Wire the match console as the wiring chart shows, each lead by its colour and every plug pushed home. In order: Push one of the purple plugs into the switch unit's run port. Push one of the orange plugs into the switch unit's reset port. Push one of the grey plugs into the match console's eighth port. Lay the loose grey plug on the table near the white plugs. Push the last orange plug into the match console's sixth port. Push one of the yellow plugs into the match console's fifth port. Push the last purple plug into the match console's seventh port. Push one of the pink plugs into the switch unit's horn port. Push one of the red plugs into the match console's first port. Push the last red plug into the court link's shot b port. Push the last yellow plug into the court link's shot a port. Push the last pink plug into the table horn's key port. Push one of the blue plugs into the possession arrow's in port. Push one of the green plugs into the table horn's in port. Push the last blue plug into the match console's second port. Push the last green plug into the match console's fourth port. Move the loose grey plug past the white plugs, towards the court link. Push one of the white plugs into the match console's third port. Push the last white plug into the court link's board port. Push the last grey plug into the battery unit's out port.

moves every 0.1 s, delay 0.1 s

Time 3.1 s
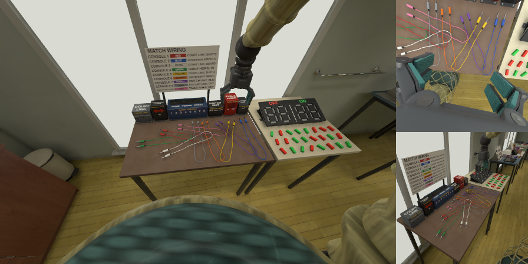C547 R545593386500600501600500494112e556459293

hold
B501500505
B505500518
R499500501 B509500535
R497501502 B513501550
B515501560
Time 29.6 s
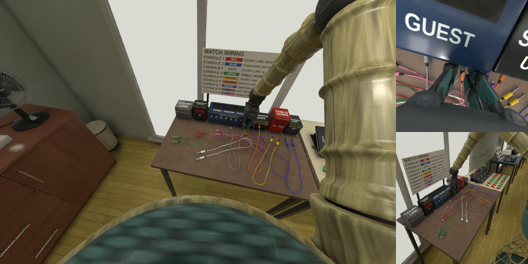C547 R583656411500600500598500478021e576502339

R502490473500488500540
R502498471499487500540
R502502476499489500538
R500502487500494500500
hold
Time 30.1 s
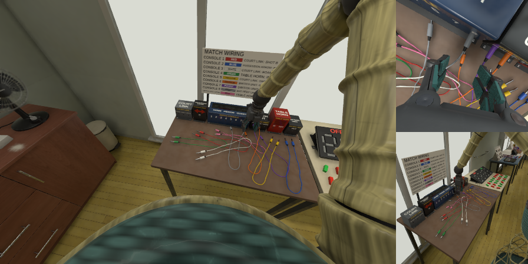C547 R584654399500600501600500497064e581496333

R500500499
hold
hold
hold
R487500507500499500500
R472500516
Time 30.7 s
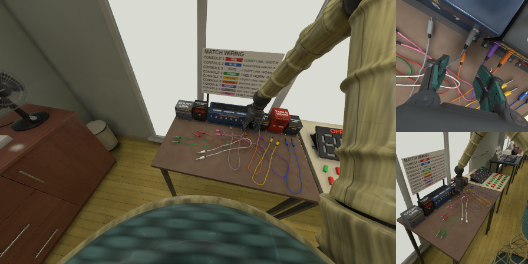C547 R584654399500600500600500497064e580496334

R459500524499498500500
R452499527500498500500
R459499524500498500500
R470500517
R485500509
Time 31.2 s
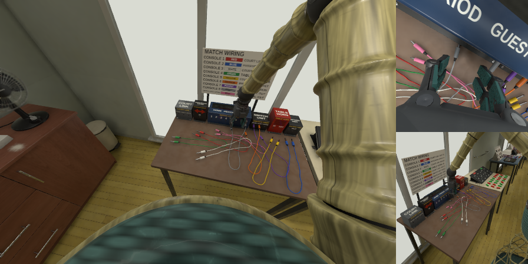C547 R563654412500600499600500500064e566501340

Re502501501
hold
hold
R500512497501500500460
R500525494501500500460
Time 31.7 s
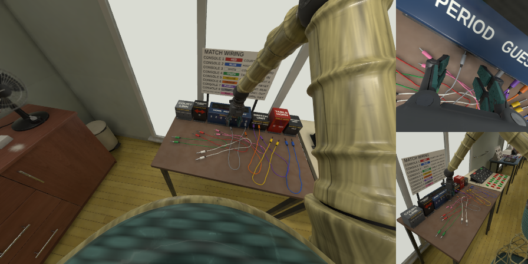C547 R560655413500600500600500500064e566503341

R500530495500500500460
R500526498500501500470
R500518499
R499511499
R500506500
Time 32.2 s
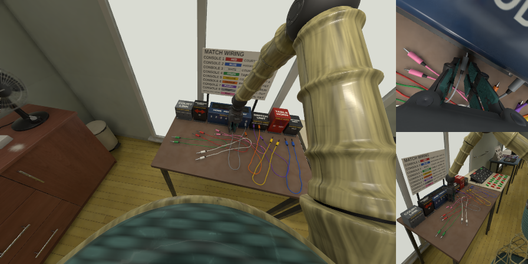C547 R560668411500600500600500499022e565510345

R500504500
R500503500500500500490
R500503500500500500490
R500502500500500500487
hold
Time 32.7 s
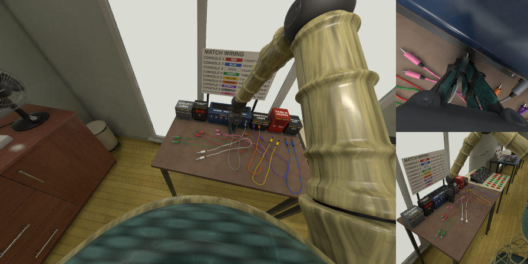C547 R560669411500600501600500499011e565511346

hold
hold
hold
hold
R499489496499499500500
R498476489499496500500
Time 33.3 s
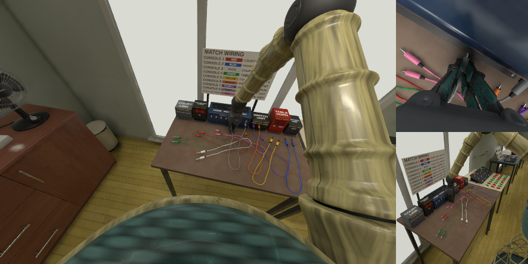C547 R560668410500600500600500500010e565509344

R492469479500485500500
R486471470500473500500
R483476466500465500500
R481483465499461500500
R481490463499461500500
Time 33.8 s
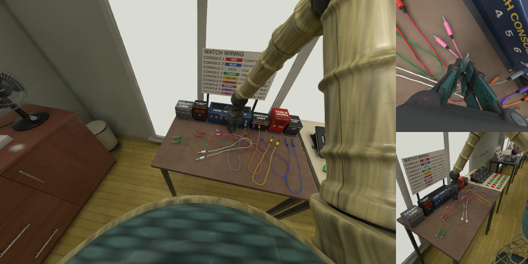C547 R553654395500600501587499549010e569494334

R480496460499461500500
R480500459499461500500
R481502460499461500500
R481502459499461501500
R481502459499462501500
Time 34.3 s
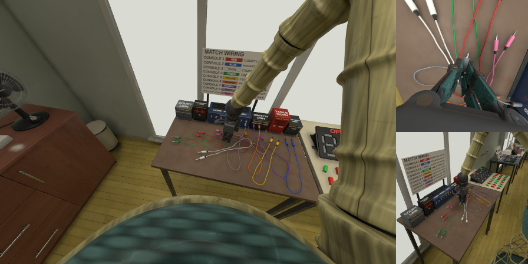C547 R542653373500600501530500595010e570488328

R481502459499462500500
R480503460500462500500
R482508462500464500500e486499500
R483514464499466500500e479504505
R485521468499470500500e466508509
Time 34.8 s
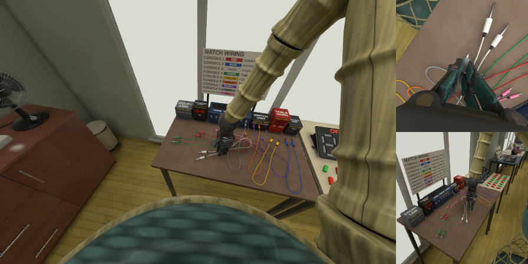C547 R532657351500600501460500592010e561486328

R487525474499475500500e454511510
R492524484500485500500e454514509
R497521494500494501500e463514509
R500512498e480509505
R500504500e493503501
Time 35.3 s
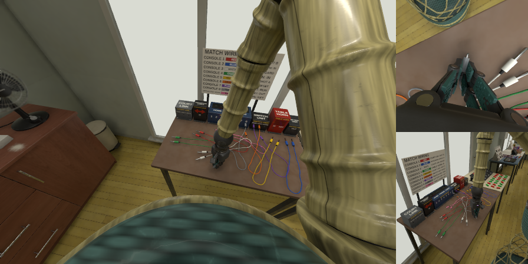C547 R528669344499600500439500579010e541492332

R500500500e500500500
hold
hold
hold
hold
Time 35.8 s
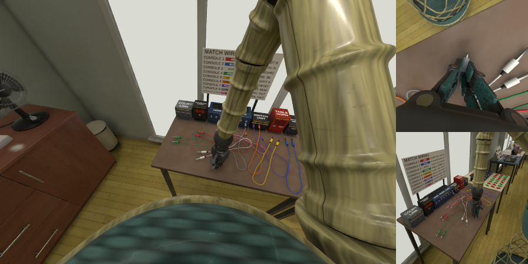C547 R528669344499600500439500579010e541492332

hold
hold
hold
hold
hold
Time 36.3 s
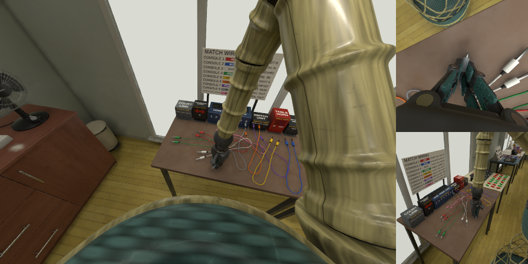C547 R528669344499600500439500579010e541492332

hold
hold
hold
R500500500500500499514
R500500500500500499511
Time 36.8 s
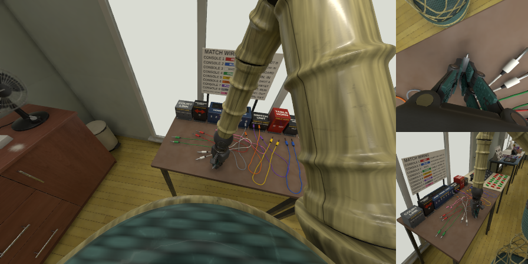C547 R528669344500600500439500579010e540492332

hold
hold
R500495500e510496498
R500482500e528486492
R504471504500505500500e546480487
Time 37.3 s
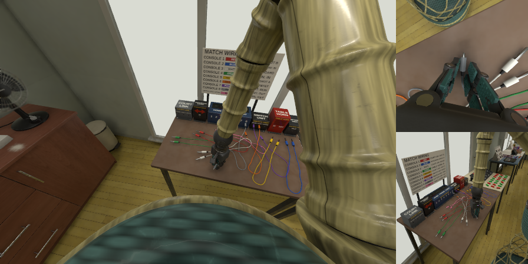C547 R528665344500600500439500579021e546489330

R514468513500516501500e559481485
R524473523500527501500e560488487
R531482531500535500500e550495491
R535489535500539499540e537500495
R536491536500542499540e528501496
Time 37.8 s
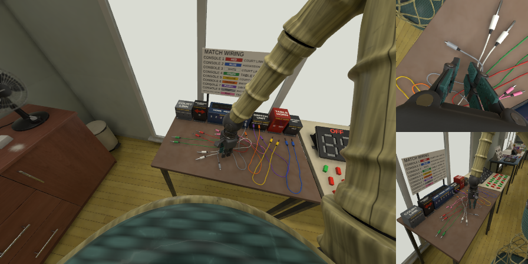C547 R542653357500600500487500599021e573484324

R536492536500542500540e521502497
R536496536500541500529
R536499536500541499500
R535501536500540499500
R535503537501541499500
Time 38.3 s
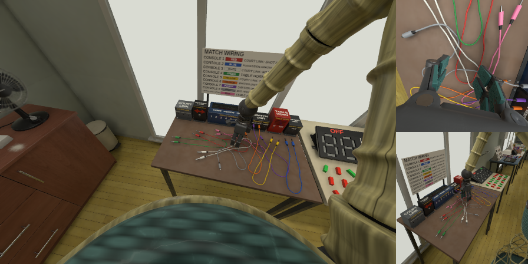C547 R562651377499600499562501579064e582487325

R536505536501541499500
R535505535501540499500
R533505534500538499500
R529504530500534500500
R522503523501526500500
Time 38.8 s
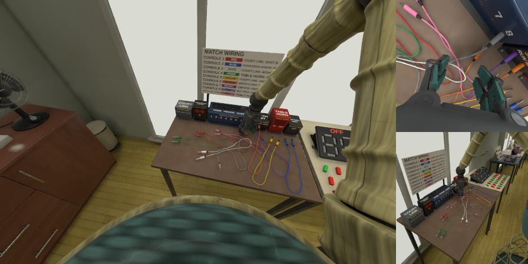C547 R581653396499600499599501516064e583495331

R514502514501516499500
R506500506501507499500
R501500501
hold
hold
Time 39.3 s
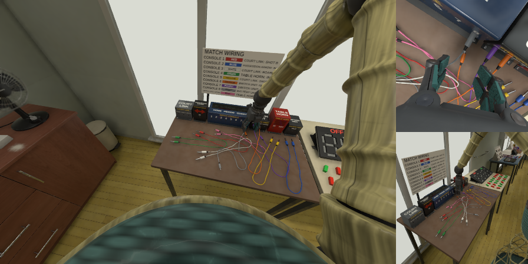C547 R585654400500600500600500501064e583496333

R499501491500500500460
R498503483500500500460
R499507484500500499460
R499510490500500499474
R499508495
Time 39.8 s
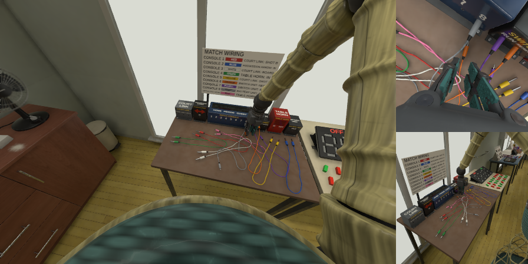C547 R584657394500600501600500501020e581496333

hold
hold
R499499500500500500495
hold
R500502500
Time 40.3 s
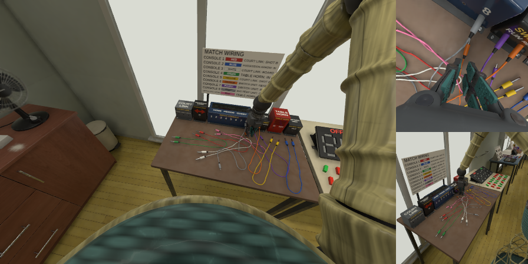C547 R584658393500600500600500501015e581496333

R500508500
R500514500
R499511500
R499504501
R500499504
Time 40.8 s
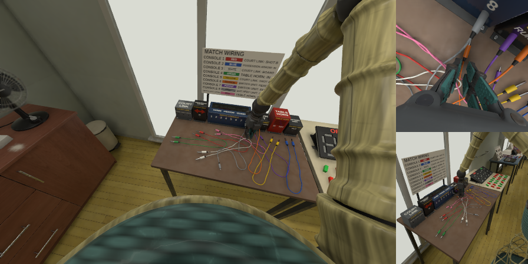C547 R584662394500600500600500501015e581499335

R500500508
R500504509
R500508508
R499513505
R499517501
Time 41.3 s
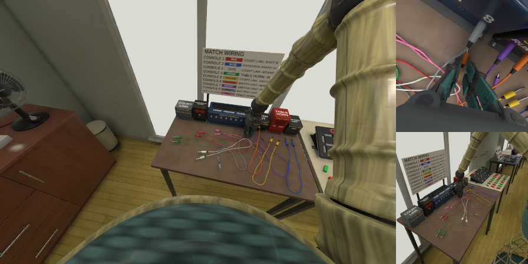C547 R584665398500600500600500501015e581503339

R500513499
R500506500
hold
R500503500
R500503500499500500485
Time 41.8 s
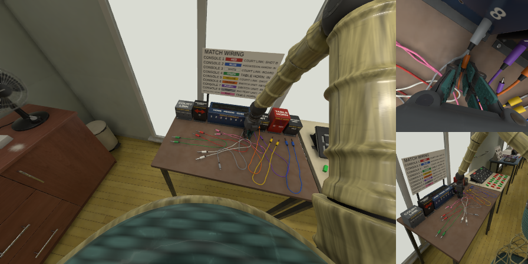C547 R584669398500600501600500501014e582506340

hold
hold
hold
hold
hold
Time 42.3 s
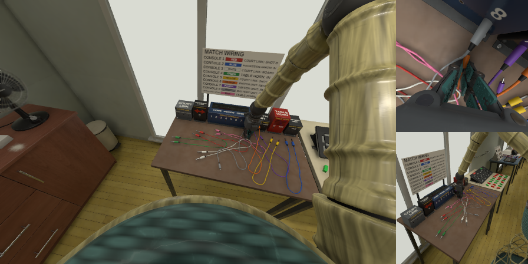C547 R584669398500600500600500501009e582506340

R500493494
R500482490
R500471492
R496465497500501500500
R482470504500506500500
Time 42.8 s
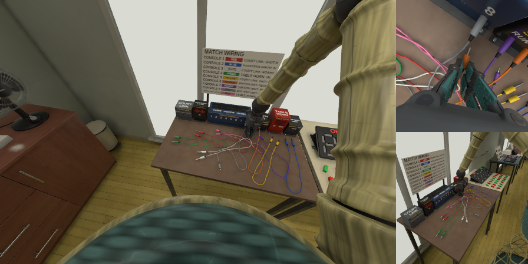C547 R584658395500600500600500500009e581497334

R468478511500511500500
R459488515499513500500
R459497517499513500500
R474509515500509500500
R490515512501504500500
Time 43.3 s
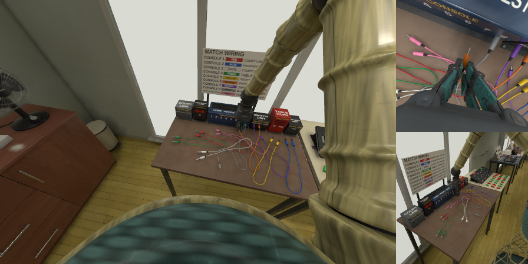C547 R566653402501600499598499479009e564496336

R499511506
hold
R500500499
R499500499500500500500
hold
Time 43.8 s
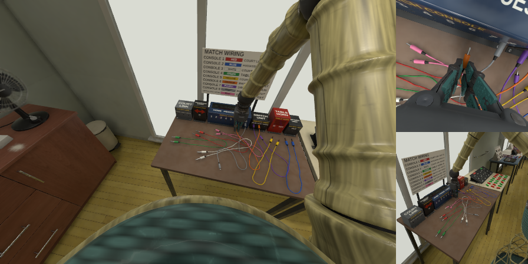C547 R565656404500600500598500478009e563498338

hold
hold
R499504508
R498510515500501500500
R499509515
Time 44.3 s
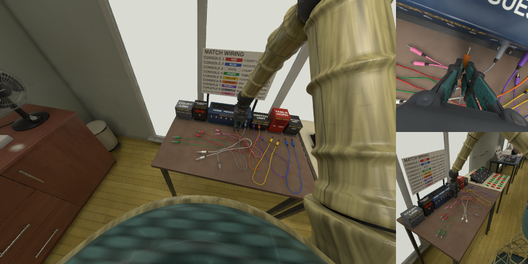C547 R565658407500600500597500478009e563501340

R500504511
R501500509
R502500511e506505503
R503500514
R504500514
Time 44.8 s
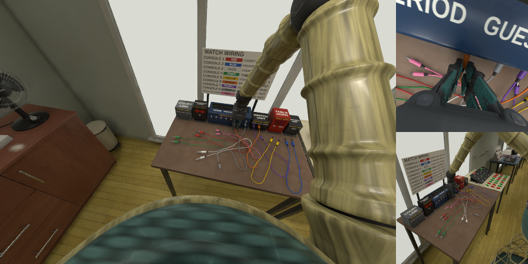C547 R566660413500600500597500478009e565505342

R503500510
hold
R501500502
R500500499
hold
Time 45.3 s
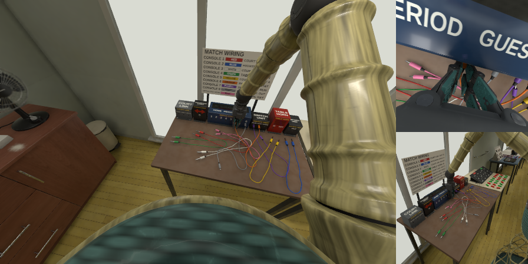C547 R566660414500600500597500478009e565505342

R500500499
hold
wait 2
R500500499500500500515
R500500499500500500511
hold
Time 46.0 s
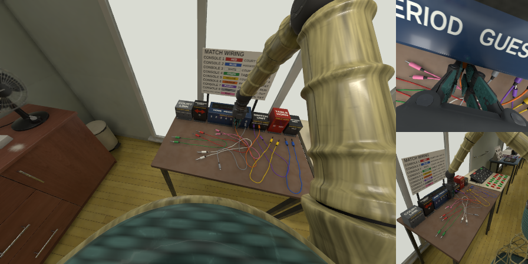C547 R566660414500600500597500478021e565505342

hold
R500497500
R501487499
R505477497500501500500
R523477488500505500500
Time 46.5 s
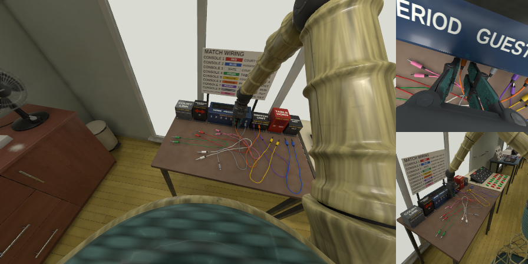C547 R567655413500600500597500477020e565501340

R542484478500508500500
R554493472499510501500
R559498469499512500540
R559501468500512500540
R557503469500511500540
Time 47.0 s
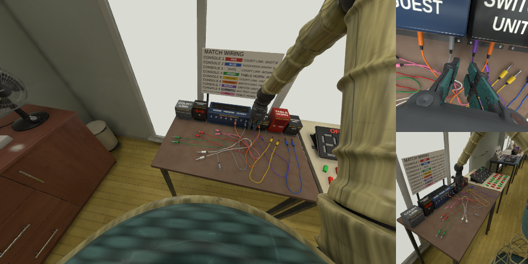C547 R595651398499600500591501458037e582494331

R555505471500511499528
R551507473499510499500
R539506479499508499500
R527504485500505499500
R514502492500503499500
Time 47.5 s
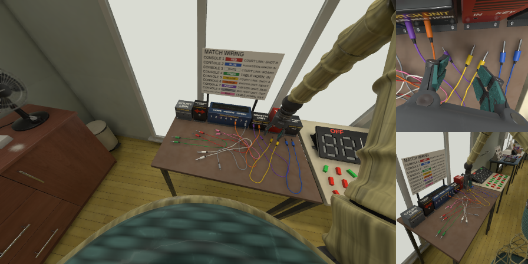C547 R620654385500600500583500444064e597494326

hold
hold
hold
R499505499500500500460
R498511498500501500500
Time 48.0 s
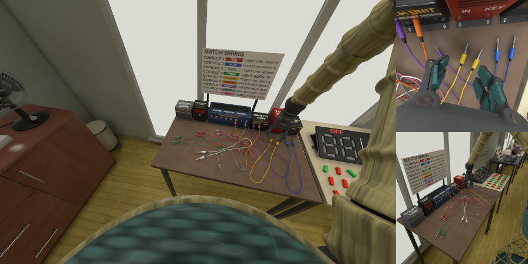C547 R621655385500600500582500443064e597495327

R498515499
R498515499500501500500
R499513499
R499513499
R499514500
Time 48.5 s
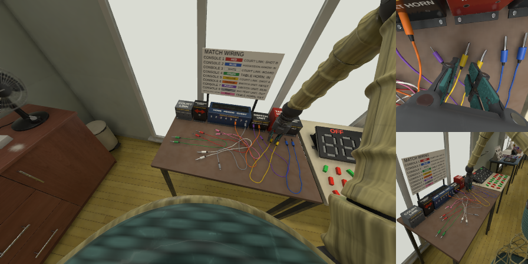C547 R620663384500600500581500442024e598500331

R499514500
R500512500
R500509500
R499506500
R499504500
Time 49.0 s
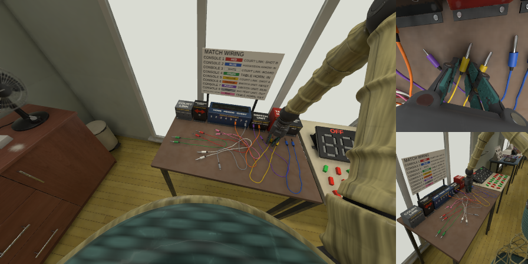C547 R620669384500600500582500442024e599504333

R500503499500500500476
R500503499
hold
hold
hold
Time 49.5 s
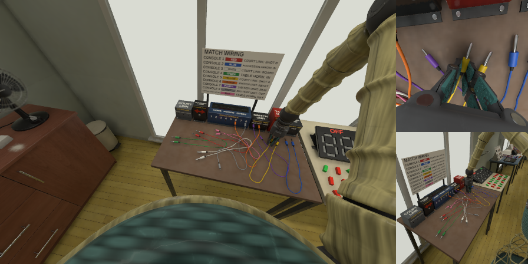C547 R620669384500600500581500442012e599504333

hold
R499490500
R497478501
R490466503500498500500
R480463505500497500500
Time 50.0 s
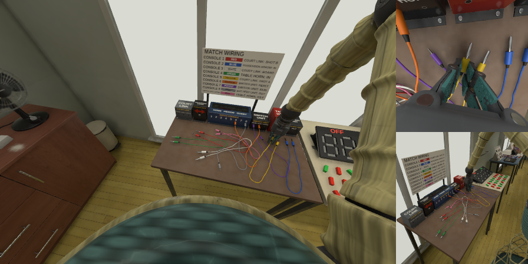C547 R618661385500600500582500443012e597498330

R465469509499494500500
R453480514499492500500
R448490516499491500500
R445494516500490500500
R444498515500490500500
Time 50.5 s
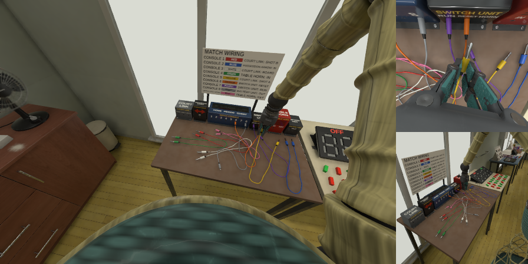C547 R594651392500600500590499456012e579491330

R444499515500490501500
R445500516500490501500
R447501516501490501500
R449504516501491500500
R455507516500492500500
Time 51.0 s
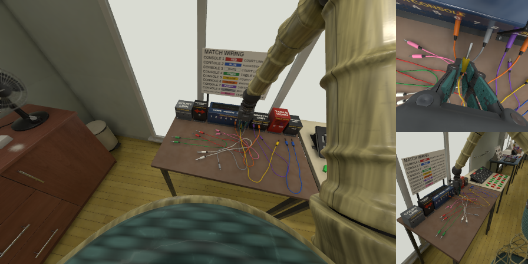C547 R564651400501600500596499473012e561493334

R472512515500495501500
R490517512
R499512506
hold
hold
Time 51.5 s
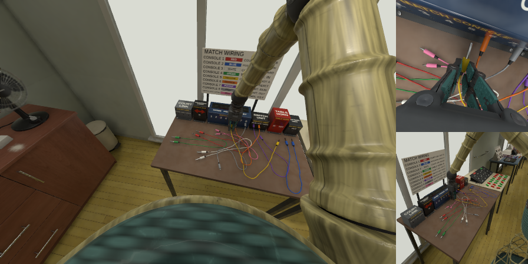C547 R557657405499600500597500478012e558499338

R499499500
hold
hold
R498504503
R496509507500499500500
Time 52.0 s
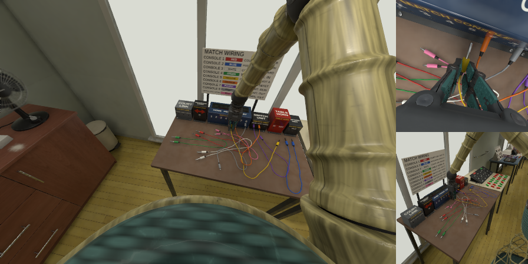C547 R556657406500600500597500477012e558500339

R497509509
R500505510
R502501510
R502499511
R503500514
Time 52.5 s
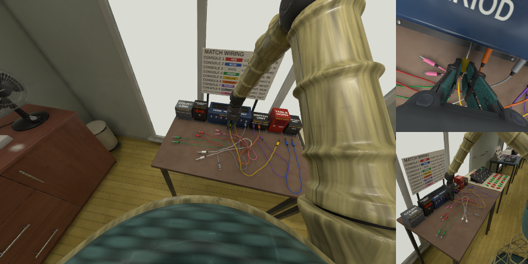C547 R556660412500600500598500478012e558504342

R503501516
R503500517
R503500516
R503501513
hold
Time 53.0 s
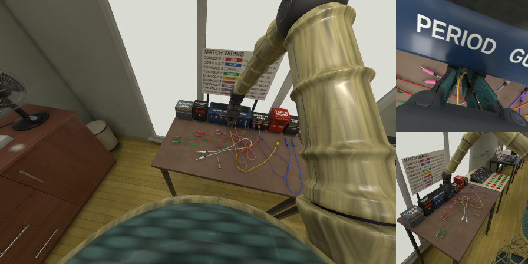C547 R558660418500600499598500478012e559508345

R500500503
R500500500
R500500499
hold
hold
R499500499500500500514
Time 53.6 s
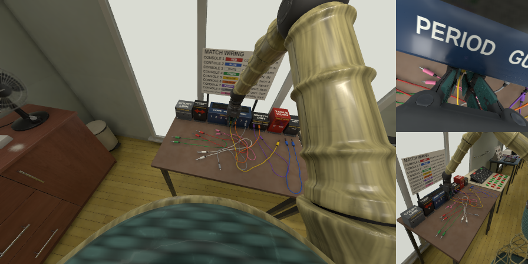C547 R558660418500600500598500478012e559507344

R499500499500500500511
hold
hold
R500493500
R501481500
